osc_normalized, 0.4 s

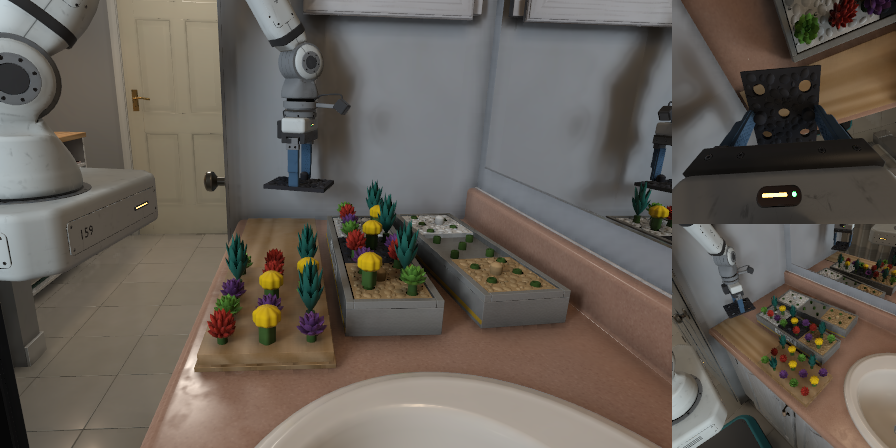R 417 309 124, 0 0 -100, -10 -100 0, 85. Base. Camera 577 -630 302, -8 96 -28, 100 9 2

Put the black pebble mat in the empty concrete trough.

[0.240, -0.132, 0.287, -0.001, 0.001, -0.238, -0.36, 0.000, 0.000, 0.000]
